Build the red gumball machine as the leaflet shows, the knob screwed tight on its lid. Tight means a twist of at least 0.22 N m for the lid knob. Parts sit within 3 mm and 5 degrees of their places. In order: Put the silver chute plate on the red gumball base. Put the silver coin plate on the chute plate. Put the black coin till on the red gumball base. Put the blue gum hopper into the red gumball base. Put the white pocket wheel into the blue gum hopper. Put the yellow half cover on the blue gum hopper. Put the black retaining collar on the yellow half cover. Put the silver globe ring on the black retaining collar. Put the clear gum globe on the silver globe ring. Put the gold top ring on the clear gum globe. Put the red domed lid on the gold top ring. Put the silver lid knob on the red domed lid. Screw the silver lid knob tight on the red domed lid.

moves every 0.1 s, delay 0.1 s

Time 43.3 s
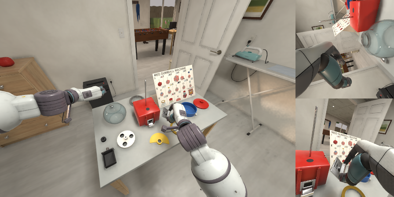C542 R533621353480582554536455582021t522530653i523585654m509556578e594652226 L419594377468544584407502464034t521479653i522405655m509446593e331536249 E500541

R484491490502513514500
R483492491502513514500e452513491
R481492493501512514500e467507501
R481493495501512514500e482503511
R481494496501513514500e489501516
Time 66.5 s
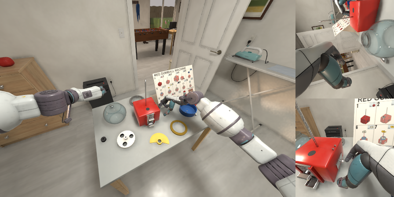C542 R530642383447582478466503594043t522515653i521601655m509554592e629612275 L419594377468544584407502464034t521479653i522405655m509446593e331536249 E500541

R507488503
R502496501
hold
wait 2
Rt499493501i500510499m499502506
Rt500475499i502529494m498515527
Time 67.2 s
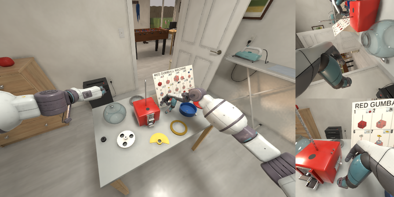C542 R532639384447582478466503594043t522515653i521601655m509554592e630611275 L419594377468544584407502464034t521479653i522405655m509445593e331536249 E500541

Rt499457490i506547483m497555546
Rt498453481i508545480m498588537
Rt500466481i507528485m499591512
Rt500480484i504515489
Rt501491491
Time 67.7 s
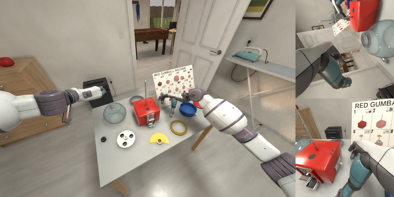C542 R531639384447582478466503594119t520461637i529655635m506647638e630611275 L419594377468544584407502464034t521479653i522405655m509446593e331536249 E500541

Rm500507496
Rt501499498
R502499500500501500500t501506505i500499502m500498502
R509497501500505501500t500510509i500495505m500494506
R517494501501509503500t500512510i500492508m500490509
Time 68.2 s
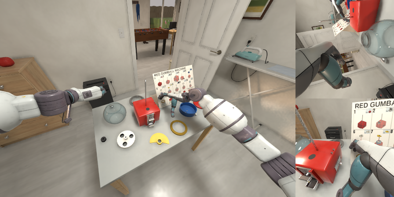C542 R532638384446582478467503594119t522458633i530659631m506659633e631611274 L419595377468544584407502464034t521479653i522405655m509446593e331536249 E500541

R527493501502513505500t500510508i500489510m500489510
R534494502502516506500t500503502i500489509m500494504
R536496502502518506500i500495504m500495504
R536497501502518506500t500499499i500496503m500497502
R536498500502518505500e518497469
